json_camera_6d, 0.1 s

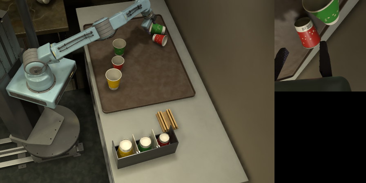R 105 -435 1995, 41 37 84, 44 -88 18, 67. Base. Camera 2335, 5 -58 -82
{"arm": {"position": [0.105, -0.435, 1.995], "rotation": [-0.803, -0.293, 0.519, 0.438, -0.881, 0.179], "gripper": 0.067}, "base": [0.000, 0.000, 0.000]}

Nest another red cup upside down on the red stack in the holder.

{"arm": {"position": [0.116, -0.416, 2.012], "rotation": [-0.803, -0.292, 0.520, 0.436, -0.882, 0.179], "gripper": 0.067}, "base": [0.000, 0.000, 0.000]}
